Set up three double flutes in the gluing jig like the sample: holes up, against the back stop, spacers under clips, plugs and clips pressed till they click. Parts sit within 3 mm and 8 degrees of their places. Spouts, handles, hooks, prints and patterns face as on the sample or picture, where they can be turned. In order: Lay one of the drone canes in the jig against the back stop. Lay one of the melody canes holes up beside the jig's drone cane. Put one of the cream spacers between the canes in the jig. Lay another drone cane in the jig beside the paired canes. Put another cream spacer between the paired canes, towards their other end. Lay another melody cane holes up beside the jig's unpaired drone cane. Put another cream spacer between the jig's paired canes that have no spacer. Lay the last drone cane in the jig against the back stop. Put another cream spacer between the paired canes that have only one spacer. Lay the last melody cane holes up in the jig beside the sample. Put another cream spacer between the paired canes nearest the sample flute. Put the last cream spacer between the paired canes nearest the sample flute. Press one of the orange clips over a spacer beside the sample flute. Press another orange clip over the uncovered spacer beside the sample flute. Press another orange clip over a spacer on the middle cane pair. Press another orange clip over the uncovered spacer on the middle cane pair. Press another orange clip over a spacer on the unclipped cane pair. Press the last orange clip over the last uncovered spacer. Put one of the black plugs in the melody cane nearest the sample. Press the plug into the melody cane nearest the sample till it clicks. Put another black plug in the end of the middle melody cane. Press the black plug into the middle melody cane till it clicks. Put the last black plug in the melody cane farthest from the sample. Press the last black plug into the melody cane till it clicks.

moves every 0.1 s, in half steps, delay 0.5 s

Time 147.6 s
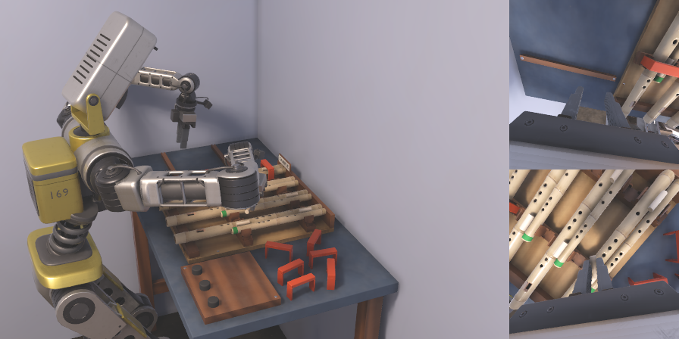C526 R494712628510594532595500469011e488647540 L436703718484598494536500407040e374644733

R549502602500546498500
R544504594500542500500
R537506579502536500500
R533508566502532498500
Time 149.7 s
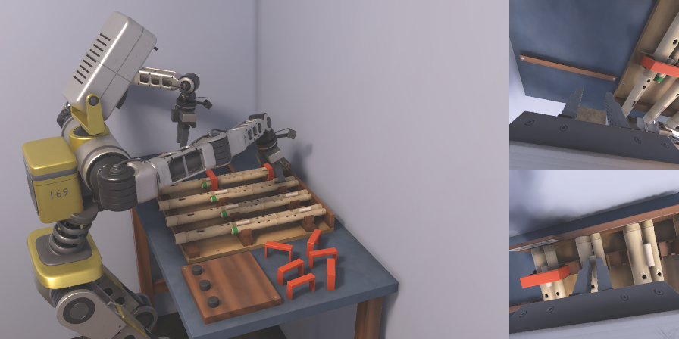C526 R520719685532594512535500406011e471660613 L436704718484598494536500407040e374644733

R500500500500500500540
R500500500500500500536
hold
hold
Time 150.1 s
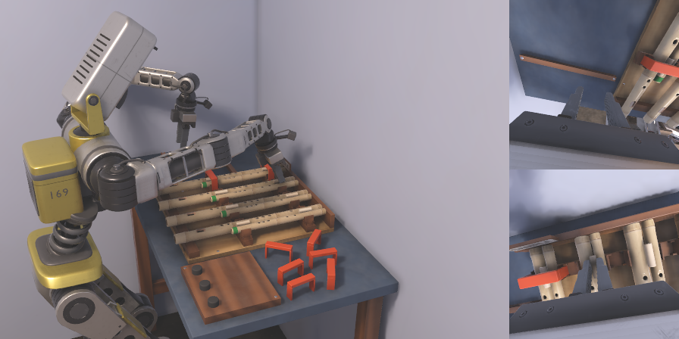C526 R520720684532594512535500406011e471660614 L436704718484598494536500407040e374644733

hold
hold
R500490498
R501480494500502502500
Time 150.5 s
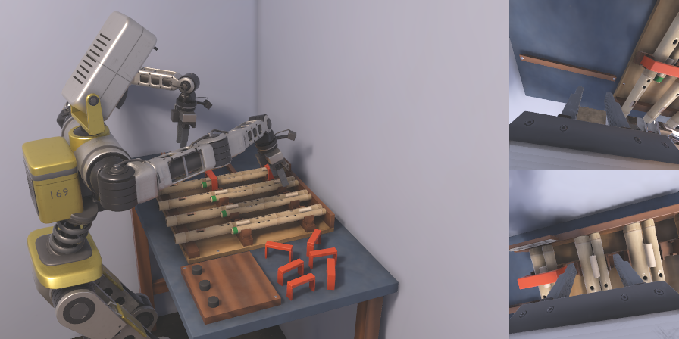C526 R520720684532594512535500406084e471660614 L436704718484598494536500407040e374644733

R510478469499510506500
R517484438499520508500
R526490414501526510500
R527496402500526514500
R530498399500526514500
